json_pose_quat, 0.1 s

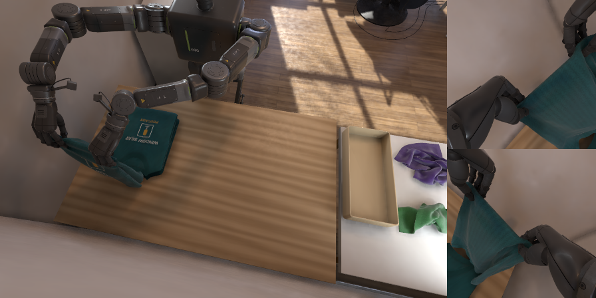R 618 -365 337, 13 2 -99, 97 19 14, 2, tips 21 62 116, 23 81 129, 3 77 126, -12 76 122, -27 78 109. L 663 -182 338, 32 -10 -94, -89 30 -33, 4, tips 14 -31 125, 21 -51 126, 3 -50 126, -13 -48 122, -28 -48 109. Base. Camera 840 287 1070, -39 -11 -92, -24 97 -1
{"right": {"position": [0.618, -0.365, 0.337], "rotation": [0.044, 0.636, 0.769, 0.052], "gripper": 0.002, "thumb": [0.021, 0.062, 0.116], "index": [0.023, 0.081, 0.129], "middle": [0.003, 0.077, 0.126], "ring": [-0.012, 0.076, 0.122], "little": [-0.027, 0.078, 0.109]}, "left": {"position": [0.663, -0.182, 0.338], "rotation": [0.099, -0.577, 0.799, -0.137], "gripper": 0.004, "thumb": [0.014, -0.031, 0.125], "index": [0.021, -0.051, 0.126], "middle": [0.003, -0.050, 0.126], "ring": [-0.013, -0.048, 0.122], "little": [-0.028, -0.048, 0.109]}, "base": [0.000, 0.000, 0.000]}

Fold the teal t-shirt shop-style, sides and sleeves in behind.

{"right": {"position": [0.615, -0.355, 0.329], "rotation": [0.044, 0.635, 0.770, 0.054], "gripper": 0.000, "thumb": [0.020, 0.075, 0.106], "index": [0.022, 0.065, 0.128], "middle": [0.004, 0.073, 0.126], "ring": [-0.013, 0.075, 0.122]}, "left": {"position": [0.660, -0.169, 0.331], "rotation": [0.098, -0.580, 0.798, -0.133], "gripper": 0.000, "thumb": [0.020, -0.072, 0.106], "index": [0.018, -0.028, 0.115], "middle": [0.005, -0.037, 0.119], "ring": [-0.012, -0.047, 0.121]}}
